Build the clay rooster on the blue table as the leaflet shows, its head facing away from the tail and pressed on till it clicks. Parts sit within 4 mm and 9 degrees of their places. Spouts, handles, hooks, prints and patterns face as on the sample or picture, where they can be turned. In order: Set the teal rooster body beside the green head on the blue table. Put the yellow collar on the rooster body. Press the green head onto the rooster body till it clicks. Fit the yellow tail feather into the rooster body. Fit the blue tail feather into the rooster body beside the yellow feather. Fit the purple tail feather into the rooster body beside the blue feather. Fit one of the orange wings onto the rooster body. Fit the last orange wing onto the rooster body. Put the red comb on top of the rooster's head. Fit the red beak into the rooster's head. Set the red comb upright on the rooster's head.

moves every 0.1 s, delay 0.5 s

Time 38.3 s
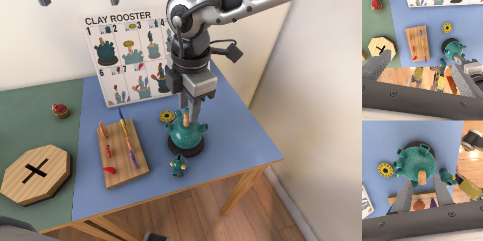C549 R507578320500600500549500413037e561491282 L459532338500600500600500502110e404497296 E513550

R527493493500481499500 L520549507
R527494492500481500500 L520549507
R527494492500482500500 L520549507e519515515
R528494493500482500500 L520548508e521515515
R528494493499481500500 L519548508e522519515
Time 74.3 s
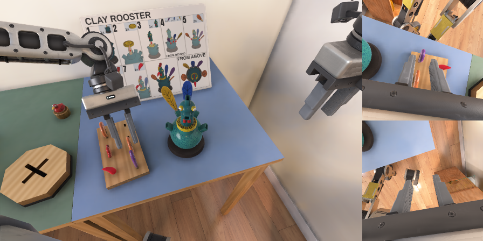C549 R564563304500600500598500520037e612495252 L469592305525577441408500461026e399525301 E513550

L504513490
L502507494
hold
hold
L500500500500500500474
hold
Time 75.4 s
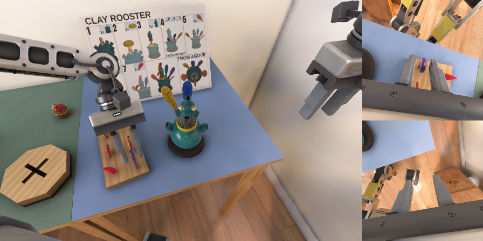C549 R564563304500600500598500520037e612495252 L472599300525577441408500461012e400526302 E513550

L501488500
L502480502
L504474504499498501500
L509466508498494505500
L515460512498490509500
L519459516497488511500
L520460517497487511500
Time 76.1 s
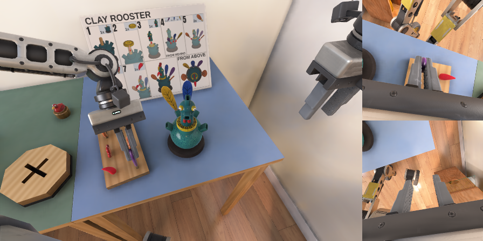C549 R564563304500600500598500520037e612495252 L472596300525577441408500461006e400525302 E513550

L521463519497486511500
L524465520497485512500e527475510
L526467522497485512500
L528470523498486511500
L530475525498486511500
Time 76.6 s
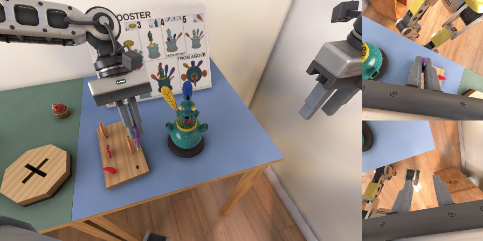C549 R564563304500600500598500520037e612495252 L478579305524578442415489449006e403518304 E513550

L532480527498485511500
L534488529498485511500
L535497530498485511500
L534508530498485511500
L533517529498485510500
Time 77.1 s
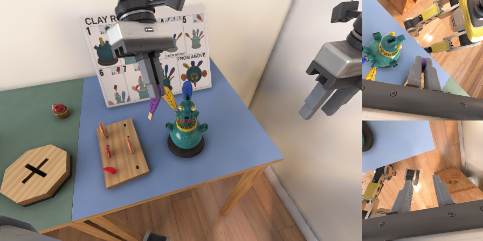C549 R564563304500600500598500520037e612495252 L493559317522580445438468429006e423504310 E513550

L530526526498485510500
L527532523498485510500
L524537520499486510500
L519540517499488509500
L511536510500492505500
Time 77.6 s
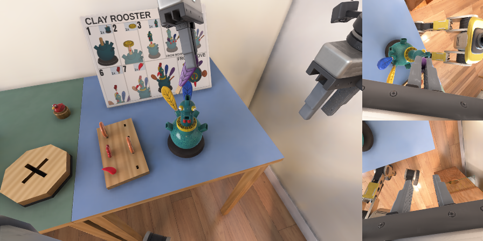C549 R564563304500600500598500520037e612495252 L511557333520582447468454417006e448506315 E513550

L503528504500496502500
L498516500
L497508498
L498503499
hold
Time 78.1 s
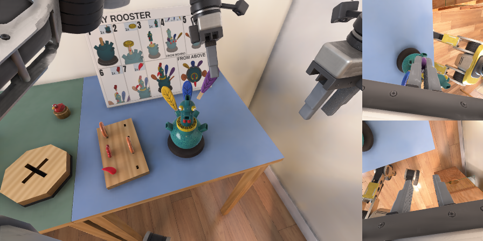C549 R564563304500600500598500520037e612495252 L524574343518584449497448415006e469521315 E513550

hold
hold
L499501500501499500500
L498501499501498500500
L497502499
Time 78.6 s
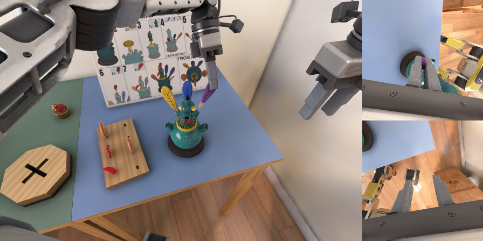C549 R564563304500600500598500520037e612495252 L523581343518584449499449414006e468523316 E513550

L497505498
L495507496
L494508495
L495506496
L497504497
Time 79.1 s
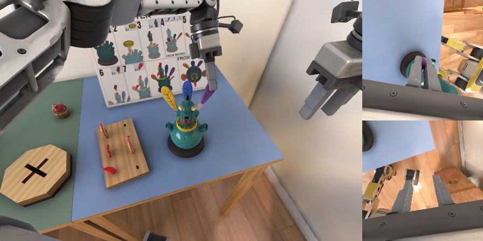C549 R564563304500600500598500520037e612495252 L523581343519585450500449414006e466522316 E513550

L498502499
hold
hold
hold
L500500500500500500516
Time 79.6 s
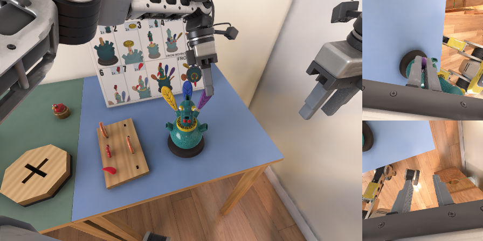C549 R564563304500600500598500520037e612495252 L521585341520585450500449414006e461521317 E513550

hold
hold
hold
R499500500 L500499500
R493501500 L498494503
R485503499 L496488507
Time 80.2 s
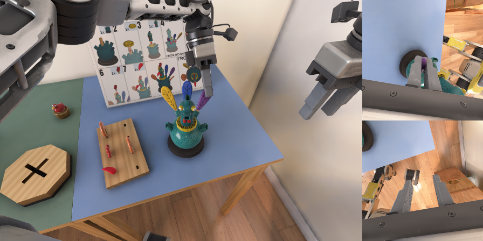C549 R564563304500600500598500520037e612495252 L520585341520585450500449414022e461521317 E513550

R471507498 L490480512501501500500
R459510498e477492524 L482475515502503499500
R452512498e469491529 L470476514506508497500
R449513498501500500489e466493529 L461481511509512496500
R447513499503499502500e465496527 L457486508510515496500e462476497
R447513500506497503500e465496524 L457489507510516496500e463479495
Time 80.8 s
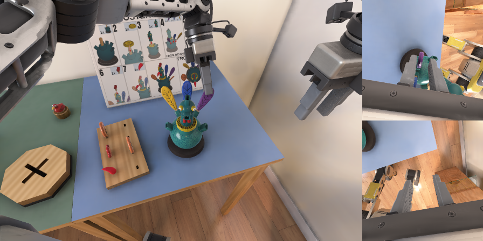C549 R559564303500600500598500520037e609494256 L519582343520585450500449414022e461520317 E513550

R448514501508496504500e465497521 L456491505510516496500
R447514501510496505500e463497519 L456492504510516496500
R447514502512496505500 L456493504509516497500
R448514502512495504500 L456493504509516498500
R448516503512495504500 L456495503509516499500
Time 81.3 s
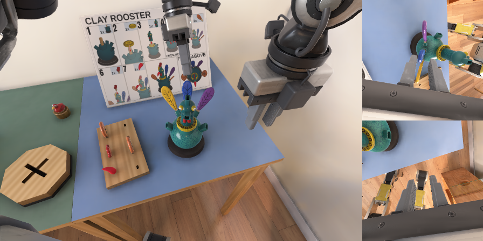C549 R533570303499600503598500521026e591490270 L501571349516590459480462410022e445509316 E513550

R448516503512495504500e450501510 L456495503509517499500e463501487
R448516504512495504500e448503507 L456495503509517499500e464504486
R449517505512496504500e450509506 L455495503509517499500
R451520506512496504500e458525511 L456496502509517500500
R453522508511496503500e468540516 L456497502508517501500
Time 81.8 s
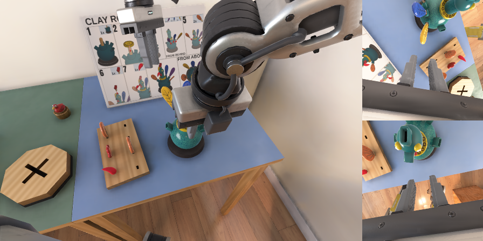C549 R505579304492597522596502529026e568490280 L478567351511595471452480415022e425504311 E513550

R462521510508497503500e479546517 L456497502508517501500
R474519510505498502500e490543514 L455496502508517501500
R487514508e497531509 L455496502508517502500
R496509505502500500500e500519505 L455498501507516503500
L459498500505512502500
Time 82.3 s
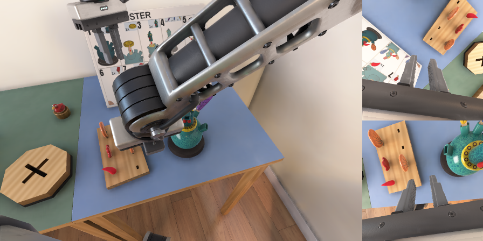C549 R480587306484591539593501537026e547495284 L456565353507598484429493430022e410505304 E513550

L465498500503507501500
L478498500501503501500
L489499500
hold
R500500500 L499500500500500500500
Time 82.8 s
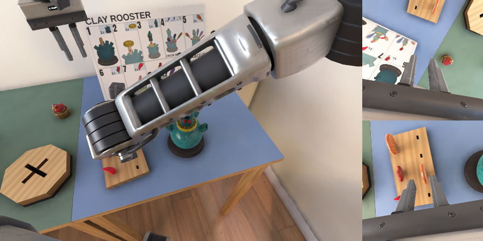C549 R467596309480586546592500540026e541514290 L430563354501600498410500456022e393509291 E513550

hold
hold
R499506503e503512503
R498512507e504523505
R496518510e503529505
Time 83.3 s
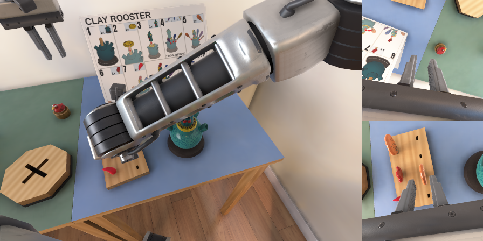C549 R468596310480586546592500539026e541513290 L421563354500600500408500460022e390510289 E513550

R495520511e500528503
R496516508e502523502
R498509504e501515501
Re503508501
R500501500 L500501500
hold
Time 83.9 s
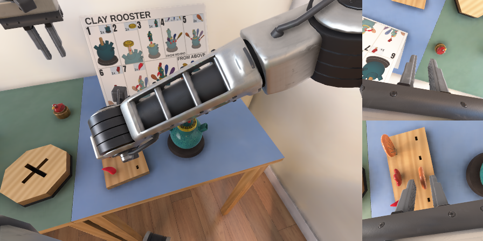C549 R467602313480586546592500539026e542524291 L421563354500600500408500460022e390511289 E513550

R500501500500500500474
hold
hold
hold
hold
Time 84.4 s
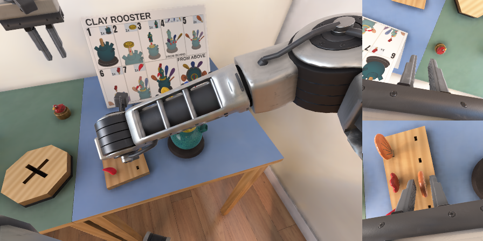C549 R466606315480586546592500539026e543530292 L422563354500600500408500460022e390511289 E513550

hold
R500494500
R500488499e507500501
R504482497500501501500e514502502
R511479494500502503500
R522478489500505507500
R531480484500508511500
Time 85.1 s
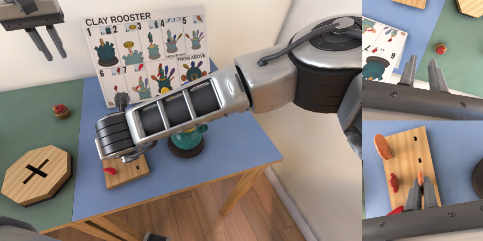C549 R466606315480586546592500539006e543529292 L422563354500600500408500460022e390511289 E513550

R537483483500510514500
R540486483499511515500
R541488486498511516500
R542488490498510516500
R543490495498510516500
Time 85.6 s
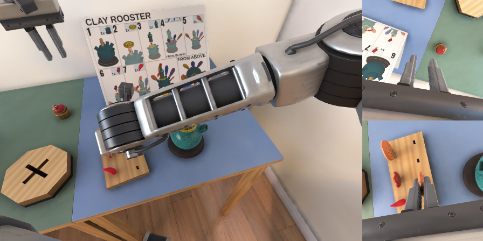C549 R471597312477585547593505536006e551528293 L422563354500600500408500460022e390511289 E513550

R544491499497510516500
R544492505497510516500
R544493511497509516500
R542495518496509516500
R540496523496508516500
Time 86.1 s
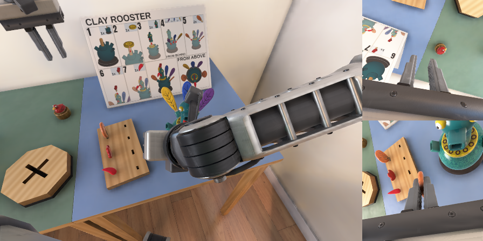C549 R494588303462577552592535516006e587530286 L422563354500600500408500460022e390511289 E513550

R536498528496508516500
R532501531496507514500
R521505527497505509500
R510508521499503505500
R501508511
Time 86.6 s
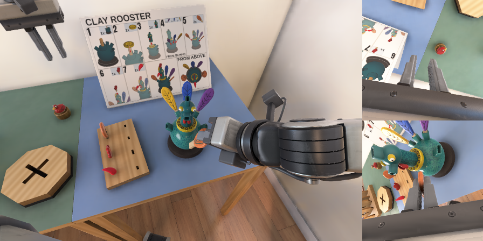C549 R517584309450567555579561498006e616534262 L421563354500600500408500460022e390511289 E513550

R498505504
hold
R499501500
hold
hold
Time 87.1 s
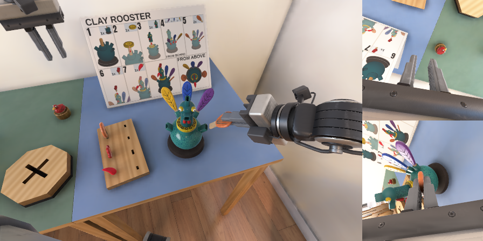C549 R529587322443560557566574488006e620536255 L422563354500600500408500460022e390511289 E513550

R499501500
R498503501501500499500
R496504501
R495505501
R493506500
R492507501
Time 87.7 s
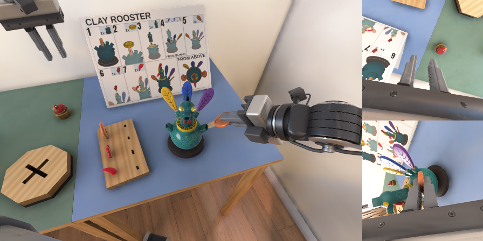C549 R528587322443560557566574488006e619536256 L422563354500600500408500460022e390511289 E513550

R493506501
R496504501
hold
hold
hold
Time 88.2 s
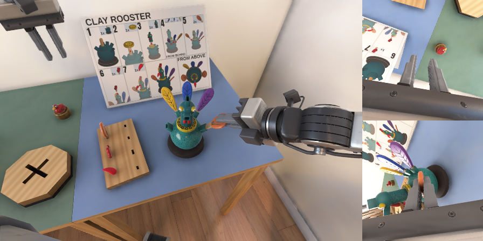C549 R525590322444560557567574489006e617540258 L422563354500600500408500460022e390511289 E513550

R500500500500500500517
hold
hold
hold
R501499498 L501501499
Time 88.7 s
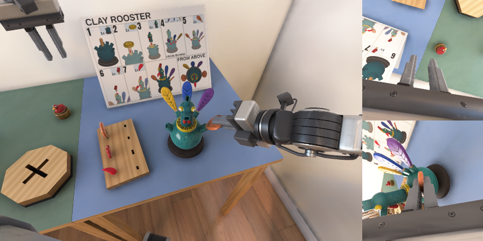C549 R524591323444560557567574489006e617541259 L422563354500600500408500460022e390511289 E513550

R504496495 L505505495e498506499
R509491492e508489491 L510512489499500499500e496510498
R516485489499500499500 L517522480497500499500e495513498
R522480490497500497500 L524529473495500498500e496511499
R528480496492500493500 L528534469494500497500e497509499
R533480502489500489500 L528536468494500497504
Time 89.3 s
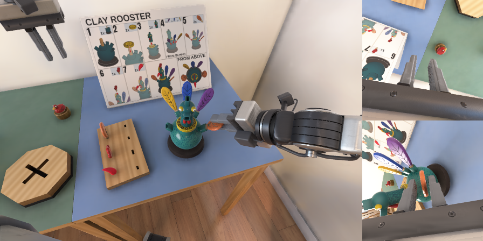C549 R524591322444560557567574489023e617541259 L422564353500600500408500460022e390511289 E513550

R536478507487500487500 L527538468493500497500
R537477508486500487500 L525537471494500497500
R537477509486500487500 L520533477495500498500e501513505
R536478510486500487500 L514527484497500498500
R536478511487500486500 L507517492
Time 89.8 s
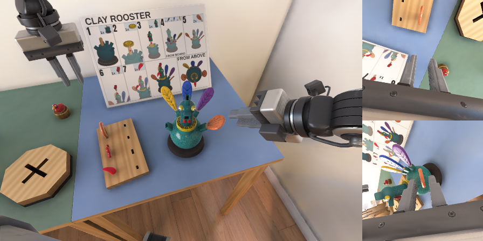C549 R537581319450570551573566482023e622522251 L435579339503600492408500460026e388516288 E513550

R534479510488500487500 L502509497
R529482509490500491500
R522486508493500494500 L500501500
R513492505
R507496503
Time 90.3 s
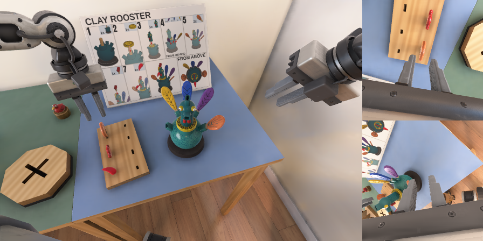C549 R555570323467588533585543469023e620511250 L444594328507599484408500460026e388521290 E513550

hold
hold
hold
hold
hold
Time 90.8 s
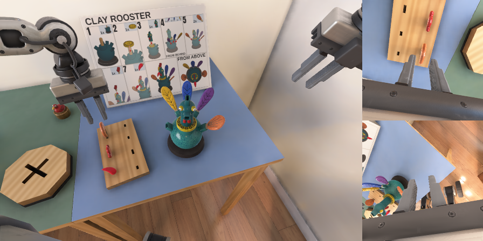C549 R567562327479595521589528465023e617506254 L444596328507599484408500460026e389522290 E513550

R500501500
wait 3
L500506499499500500500
L500514498
L501521497
L501522497
L501517497
L501509498
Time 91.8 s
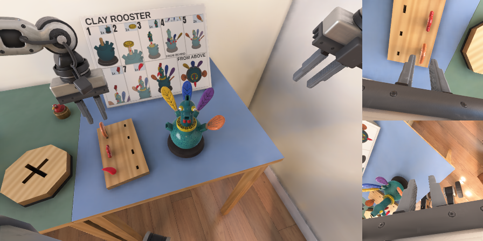C549 R567562327479595522589528465023e617507254 L444596328507599484408500460026e389522290 E513550

L500503499
L500501500
L500500500500500500474
hold
hold
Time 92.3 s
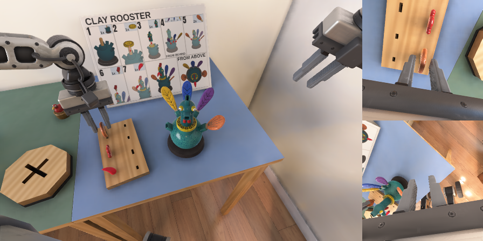C549 R567562327479595522589528465023e617507254 L444605327507598483408500460026e390525292 E513550

hold
hold
hold
L500495500
L500489500
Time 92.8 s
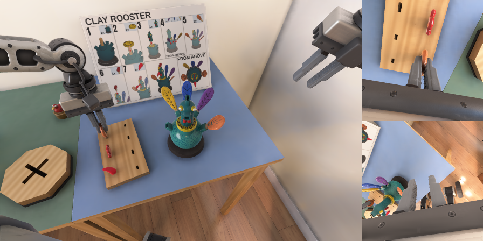C549 R567562327479595522589528465023e617507254 L444606326507598483408500460006e390525292 E513550

L502483500500501498500
L506481500500502496500
L511482499500504491500
L516483498501505487500
L520485498502506484500
L524486497502507483500
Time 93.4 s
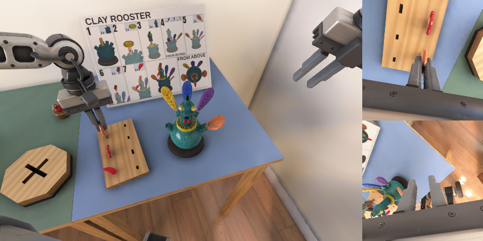C549 R567562327479595522589528465023e617507254 L445601326508598484408501461006e389524291 E513550

L525488497502507482500
L525488498502506482500
L525489498503506483500
L526491497504506483500e499501498
L527492497504506483500
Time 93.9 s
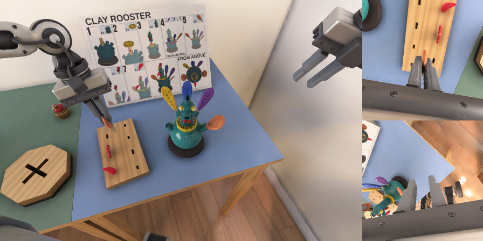C549 R567562327479595522589528465023e617507254 L454593325529594484407523470006e386525287 E513550

L527492497504506483500
L526494498505505483500
L525497498505504484500
L522500498504503487500
L519502499503502491500
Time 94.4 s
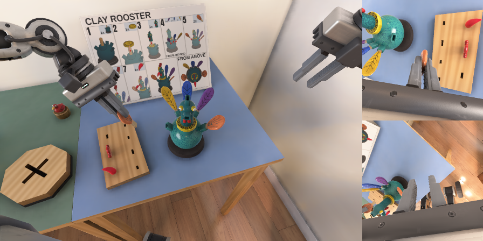C549 R567562327479595522589528465023e617507254 L468587324556582484417553483006e385526285 E513550

L513503500
L507504500500501499500
hold
L500501500500500500500
hold
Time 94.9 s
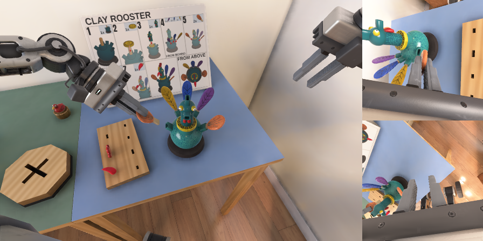C549 R567562327479595522589528465023e617507254 L479586323573567485431572493006e386529287 E513550

hold
hold
L501502500
L502504500500501499500
L504505500
L505504500
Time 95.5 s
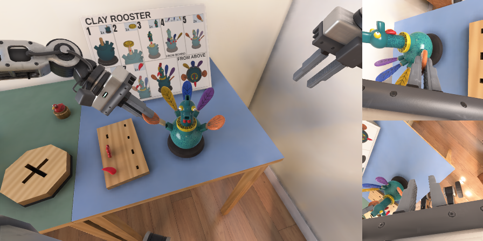C549 R567562327479595522589528465023e617507254 L482587323574566484433574494006e387530289 E513550

L507505500
L507506500
L506505500
L504503500
hold
hold
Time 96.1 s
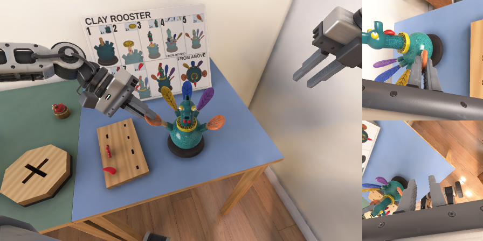C549 R567562327479595522589528465023e617507254 L484589323574565484434575494006e389531291 E513550

L500500500
hold
L500500500500500500517
hold
hold
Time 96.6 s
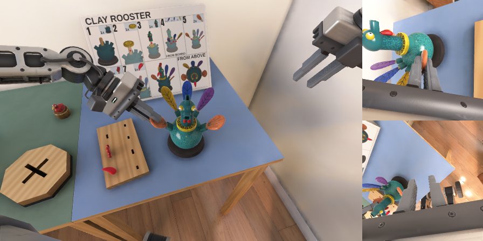C549 R567562327479595522589528465023e617507254 L486591323574565484433574494006e390531292 E513550

hold
L499500501
L495496501
L490491502
L484488502499499502500
L480488502498499504500
L479492500497498508500
L479498497497496513500
